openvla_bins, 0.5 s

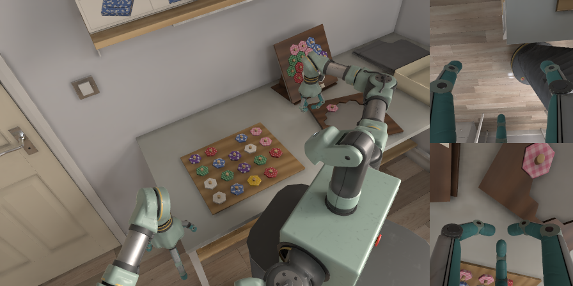R 429 -160 1398, 14 70 70, 28 65 -71, 24, tips 0 -20 132, 18 10 133, -18 10 133. L -115 312 887, 14 70 70, 61 -61 50, 142, tips 0 82 147, 71 -41 147, -71 -41 147. Base. Camera 1781, -14 -70 -70

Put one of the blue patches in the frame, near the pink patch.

29 161 113 124 106 108 45 128 128 128 128 128 128 128 128 128 128 128 128 128 128 128 255 128 128 128 128 128 128 128 128 128 128 128 128
